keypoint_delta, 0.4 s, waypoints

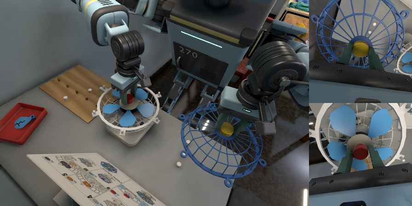R -51 453 417, 0 100 0, -56 0 -83, 41. L 238 373 252, 0 100 1, -94 -1 34, 38. Base. Camera 644, 7 75 66, 100 -10 0

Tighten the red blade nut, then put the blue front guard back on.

R500500501485500501515500496 L500500500536500487464499513 B500500500
